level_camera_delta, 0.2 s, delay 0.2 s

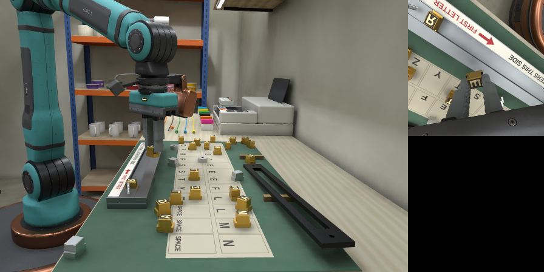R -109 174 654, 1 100 0, -77 0 63, 19. Camera 263, 1 22 98, 100 -3 0

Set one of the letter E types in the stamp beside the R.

R473520422499419501481
